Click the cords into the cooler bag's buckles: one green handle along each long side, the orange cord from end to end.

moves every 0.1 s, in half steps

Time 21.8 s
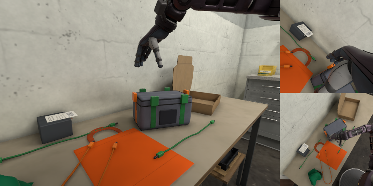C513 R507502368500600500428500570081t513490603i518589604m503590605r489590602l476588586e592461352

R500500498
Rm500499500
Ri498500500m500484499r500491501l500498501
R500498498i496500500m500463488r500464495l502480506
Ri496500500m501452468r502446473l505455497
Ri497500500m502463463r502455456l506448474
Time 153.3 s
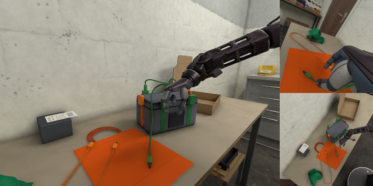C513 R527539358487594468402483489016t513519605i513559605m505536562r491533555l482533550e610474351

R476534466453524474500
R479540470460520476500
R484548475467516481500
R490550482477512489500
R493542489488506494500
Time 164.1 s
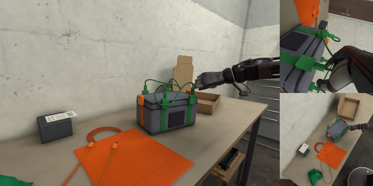C513 R565529407465551579407491465018t512519604i511563605m505536562r492533556l482533550e640494332

R500484500i502491500
R500480500i503491500
Ri502491499
hold
hold
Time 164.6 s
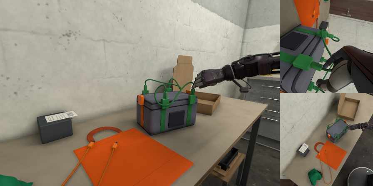C513 R565527407466553578407493464016t512519604i514559606m505536562r492533556l482533550e641489332

hold
R504490491i499494498
R508482480i499495498
R516462462
R516448445i499502500
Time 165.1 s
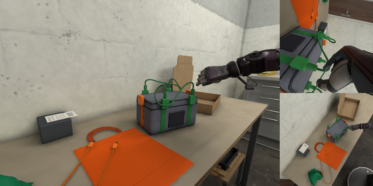C513 R567524404467552578407493465013t512519604i513554604m505536562r492533556l482533550e644486329

R509448430498502500500i499505501
R498460418496504499500
R481488406493508497500i500503501
R467516399493510497500
R450536398491512498500
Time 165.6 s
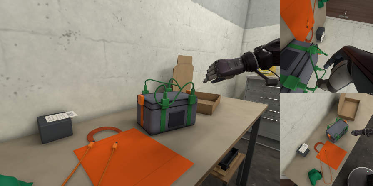C513 R566518381472556578405493471016t512519604i513559605m505536562r492533556l482533550e649468319

R438542407491512498500e448422541
R421546424491512496500e417436576
R407548441491512498500e399470599
R396548456491512496500
R389548462491512498500
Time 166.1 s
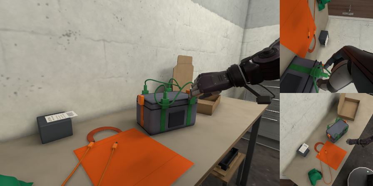C513 R545530365482563576402494481016t512519604i513559605m505536562r492533556l482533550e629457337

R387548462491512496500
R387548462491514498500
R388548466491514496500
R385546471491512496500
R383542483491512496500
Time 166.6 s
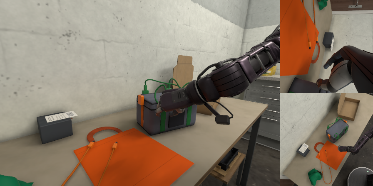C513 R521541358491568572400496491016t512519604i513559605m505536562r492533556l482533550e605485354

R383536498491512498500
R380534513491512498500
R378530524491512498500e393576489
R381530529491512498500e391560482
R387532528494512499500e394550475
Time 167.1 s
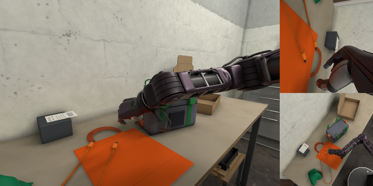C513 R490550361502575566400500504016t512519604i513559605m505536562r492533556l482533550e579508352

R405542524494510499500e412542473
R430546518496506501500e433532474
R462544513
R483534506500502502500
R497520503
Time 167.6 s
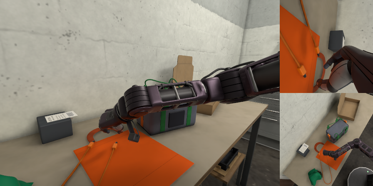C513 R478560364506577564400501508016t512519604i513559605m505536562r492533556l482533550e564516346

hold
R502500500
hold
hold
hold
R502518500502498500500
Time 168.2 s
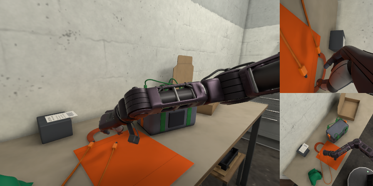C513 R478561364505577564400500508016t512519604i513559605m505536562r492533556l482533550e564516346

R502538502502496500500
R503556503500496500500
R503556503
R502548502
R502534498
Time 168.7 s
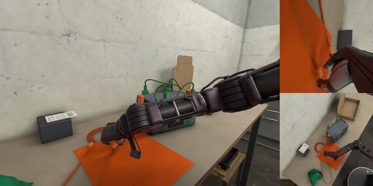C513 R478573366504577564400500506016t512519604i513559605m505536562r492533556l482533550e564521344

R500516498
hold
hold
R502498498t501504501i500495500
hold
Ri500495500
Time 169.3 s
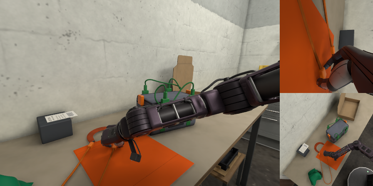C513 R478575366504576564400500506012t513522605i513556605m505536562r492533556l482533550e564522343

Rt500505500i500495500
Rt500506500i500495500
Ri500494500
Rt500506500i501494500
Rt500503499i501497499
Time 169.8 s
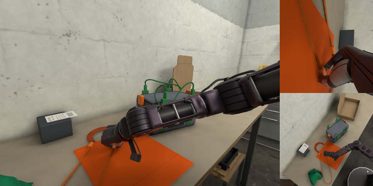C513 R478575365504577564400500506004t513527605i513551606m505536562r492533556l482533550e564522343

Rt500508497i501493497m500500499r500500499l500500499
Rt501512495i502489495m500500497r500500497l500500498
Rt501513495i502488495l501500498
Ri502488496m500500497l501500498
Rt501512496m500500497r500500498l501501498
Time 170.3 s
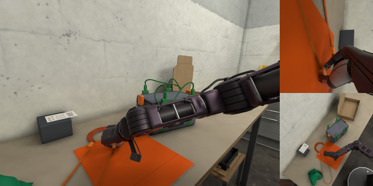C513 R478575366504577564400500506002t513528604i514550605m505536559r492533553l483533548e564522343

Rr500500498
Rm500500497r500500498l500500498
hold
R500490498t502512497m500500498r500500498l500500498
R502474500498500502500m500500498r500500498
R507448505495504507500
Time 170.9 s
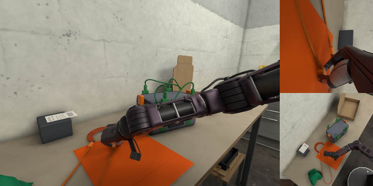C513 R478573365503577564400500506002t513528604i514550605m505537555r492533550l482533545e564521344

R515420511491512512500
R522396516486518520500m500501499r500501499l500501499
R530384522481524525500e544446533
R535380527478528530500
R537380528476528530500
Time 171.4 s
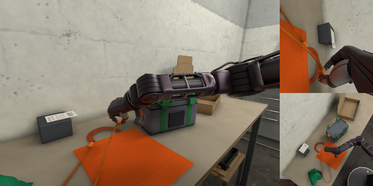C513 R483549370499585553404485522003t513528605i514550605m505538553r492534549l482534544e573510351

R537380527476528530500m500500499r500501499l500501499
R537380527476528530500
R535378529476530530500
R537382528476530530500
R542390531476528530500t502512496r499501499
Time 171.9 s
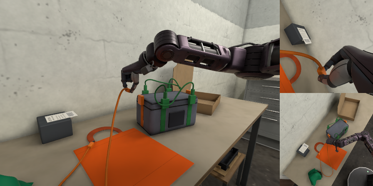C513 R492521377487592536418469549003t513528605i514550605m505538552r492535548l482535543e583499355

R550406538476528532500
R564432549476528532500
R580460562476528530500
R592482569476528530500
R597492574476530530500
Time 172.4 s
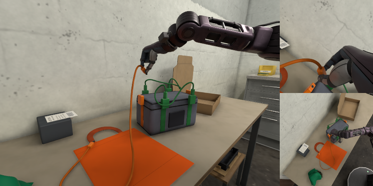C513 R507506390470593522442464573003t513528605i514550605m505538552r491536547l482535543e601484355

R599498576476528530500e579414470
R602500577476528530500
R602500577476530532500
R602500577476530530500
R599502576476528530500
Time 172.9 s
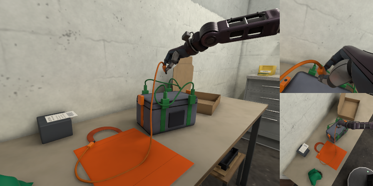C513 R529506407452587513468469589003t513528605i514550605m505538552r491536547l482535543e617467347

R599504576476528530500
R597508576476528530500
R597514576476530530500
R594526573476530530500
R589538568476530530500
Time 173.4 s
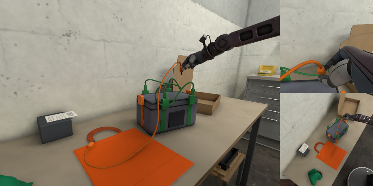C513 R552508426434575510497484599003t513528605i514550605m505538552r491536547l482535543e621468345

R577548558480524527500
R560554546484520522500
R538550530491514514500
R518540514495508505500
R505524503
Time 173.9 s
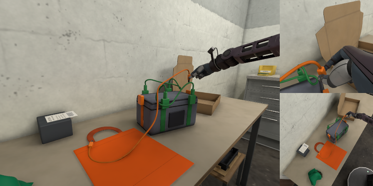C513 R568520439423563512515499599003t513528605i514550605m505538552r491536547l482535543e620481348

R500510498
R500502498500500500500
hold
R497498497
hold
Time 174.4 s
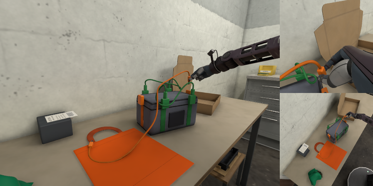C513 R568522439423563512515499599003t513528605i514550605m505538552r491536547l482535543e619482348

hold
R497498495
hold
R497498495
hold
